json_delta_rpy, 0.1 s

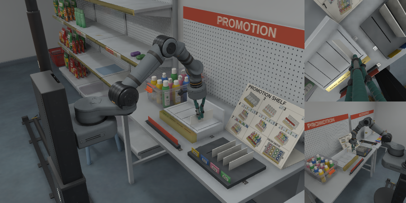R 651 -47 114, 15 0 -99, 0 -100 0, 7. Base. Camera -263 -1160 944, 43 78 -45, 86 -51 -5

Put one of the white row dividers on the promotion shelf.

{"arm": {"position": {"x": 3.0, "y": 22.8, "z": -0.8}, "grip": 0.00}}
